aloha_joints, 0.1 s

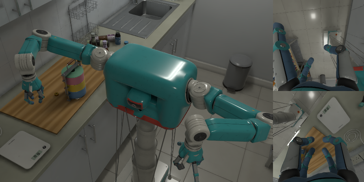R joints 77 91 -55 110 108 -101 130, 386 -403 303, -1 -1 -100, 0 -100 1, 34, tips 0 -24 123, 24 0 123, 0 23 123, -23 0 123. L joints 78 87 -52 119 -70 101 5, 364 346 300, -1 0 -100, 67 -74 0, 43, tips 0 28 123, 96 0 109, 0 -28 123, -96 0 108. Torso joints 522. Base. Camera 967 448 1167, -66 -36 -66, -49 87 2
[1.353, 1.524, -0.911, 2.075, -1.213, 1.764, 0.084, 0.34, 0.000, 0.028, 0.123, 0.096, 0.000, 0.109, 0.000, -0.028, 0.123, -0.096, 0.000, 0.108, 1.342, 1.594, -0.965, 1.923, 1.887, -1.772, 2.264, 0.27, 0.000, -0.024, 0.123, 0.024, 0.000, 0.123, 0.000, 0.023, 0.123, -0.023, 0.000, 0.123, 0.522, 0.000, 0.000, 0.000]

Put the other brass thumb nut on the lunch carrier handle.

[1.353, 1.535, -0.906, 2.090, -1.206, 1.761, 0.089, 0.34, 0.000, 0.028, 0.123, 0.096, 0.000, 0.109, 0.000, -0.029, 0.123, -0.096, 0.000, 0.109, 1.341, 1.612, -0.959, 1.943, 1.895, -1.767, 2.268, 0.27, 0.000, -0.023, 0.123, 0.024, 0.000, 0.123, 0.000, 0.023, 0.123, -0.023, 0.000, 0.123, 0.522, -0.021, 0.003, -0.038]
